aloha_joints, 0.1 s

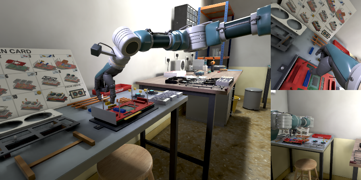R joints 81 3 -91 81 45 -79 80, 591 161 66, -1 0 -100, 100 4 -1, 36, tips 15 11 124, 15 82 125, 6 43 74, -10 41 65, -22 40 58. Torso joints 592. Base. Camera 150 474 213, 66 -72 -22, -74 -67 -3
[1.418, 0.060, -1.582, 1.405, 0.793, -1.379, 1.388, 0.38, 0.015, 0.011, 0.124, 0.015, 0.082, 0.125, 0.006, 0.043, 0.074, -0.010, 0.041, 0.065, -0.022, 0.040, 0.058, 0.592, 0.000, 0.000, 0.000]

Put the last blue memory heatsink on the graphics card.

[1.411, -0.027, -1.593, 1.170, 0.807, -1.274, 1.309, 0.38, 0.015, 0.011, 0.124, 0.015, 0.082, 0.125, 0.006, 0.043, 0.074, -0.010, 0.041, 0.065, -0.021, 0.040, 0.059, 0.593, 0.000, 0.000, 0.000]
